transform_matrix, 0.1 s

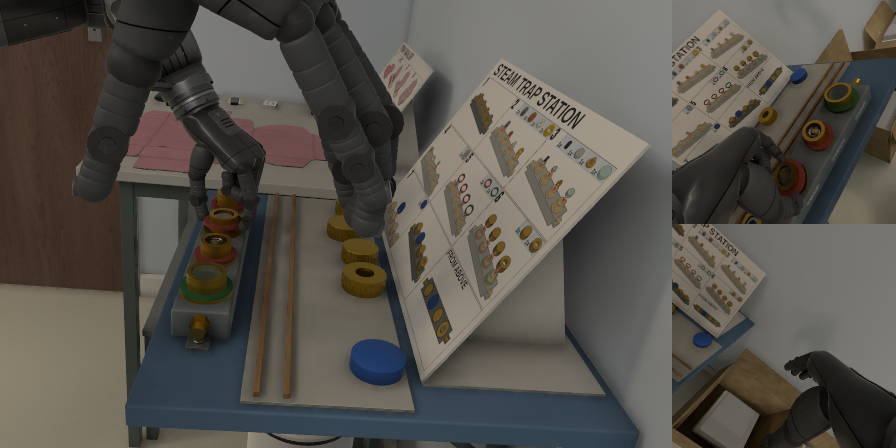R 473 -339 282, 0 0 -100, 100 0 0, 96, tips 15 -12 123, 21 106 124, 4 106 125, -13 107 122, -28 104 102. L 458 129 53, 0 0 -100, -87 50 0, 29, tips 16 -15 124, 15 -76 125, 6 -44 66, -10 -42 59, -22 -40 54. Base. Camera 478 -603 386, 15 90 -41, 99 -12 11
right matrix: 0.000 1.000 -0.003 0.473 1.000 0.000 0.000 -0.339 0.000 -0.003 -1.000 0.282; gripper: 0.096; thumb: 0.015 -0.012 0.123; index: 0.021 0.106 0.124; middle: 0.004 0.106 0.125; ring: -0.013 0.107 0.122; little: -0.028 0.104 0.102
left matrix: -0.500 -0.866 -0.005 0.458 -0.866 0.500 -0.003 0.129 0.005 0.003 -1.000 0.053; gripper: 0.029; thumb: 0.016 -0.015 0.124; index: 0.015 -0.076 0.125; middle: 0.006 -0.044 0.066; ring: -0.010 -0.042 0.059; little: -0.022 -0.040 0.054
base: 0.000 0.000 0.000

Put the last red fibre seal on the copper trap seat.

right matrix: 0.000 1.000 -0.002 0.473 1.000 0.000 0.001 -0.339 0.001 -0.002 -1.000 0.282
left matrix: -0.500 -0.866 -0.004 0.458 -0.866 0.500 -0.004 0.129 0.005 0.002 -1.000 0.048; gripper: 0.015; thumb: 0.017 -0.021 0.123; index: 0.016 -0.069 0.125; ring: -0.010 -0.041 0.059; little: -0.021 -0.040 0.054
